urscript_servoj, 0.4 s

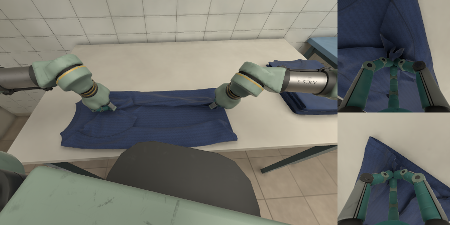R joints 93 37 -101 122 -142 87 50, 501 -115 39, 39 10 -91, -88 -23 -41, 3, tips 0 -11 144, 8 3 143, -8 3 143. L joints 90 73 -95 139 -142 102 51, 387 334 44, 28 8 -96, 93 25 29, 2, tips 0 9 144, 8 -5 143, -8 -5 143. Torso joints 267. Base. Head 11 54. Camera 96 16 492, 57 11 -81, 20 -98 0
servoj([1.6262, 0.6408, -1.7683, 2.1256, -2.4796, 1.5235, 0.8780]) # right
rq_move(250) # right
set_thumb([0.000, -0.011, 0.144]) # right
set_index([0.008, 0.003, 0.143]) # right
set_middle([-0.008, 0.003, 0.143]) # right
servoj([1.5776, 1.2679, -1.6614, 2.4211, -2.4799, 1.7776, 0.8864]) # left
rq_move(251) # left
set_thumb([0.000, 0.009, 0.144]) # left
set_index([0.008, -0.005, 0.143]) # left
set_middle([-0.008, -0.005, 0.143]) # left
set_torso([0.267])
set_base([0.000, 0.000, 0.0000])
set_head([0.1993, 0.9484])

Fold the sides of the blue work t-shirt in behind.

servoj([1.6331, 0.6413, -1.7658, 2.1318, -2.4704, 1.5316, 0.8768]) # right
rq_move(197) # right
set_thumb([0.000, -0.025, 0.147]) # right
set_index([0.022, 0.013, 0.147]) # right
set_middle([-0.022, 0.013, 0.147]) # right
servoj([1.5789, 1.2677, -1.6606, 2.4243, -2.4795, 1.7807, 0.8875]) # left
rq_move(195) # left
set_thumb([0.000, 0.026, 0.147]) # left
set_index([0.022, -0.013, 0.147]) # left
set_middle([-0.022, -0.012, 0.147]) # left
set_base([0.000, 0.000, -0.0003])
